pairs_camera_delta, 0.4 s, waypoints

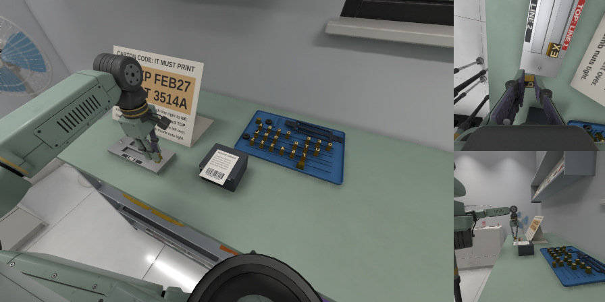R -225 4 559, 1 69 72, 26 -70 67, 17. Base. Head 21 46. Camera 1318, 0 -69 -73

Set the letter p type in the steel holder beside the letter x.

position x=-52 y=-45 z=+51 rotation rx=+0.4 ry=+6.2 rz=+7.2 grip=-6 | base forward=+0 left=+0 turn_left=+0.0
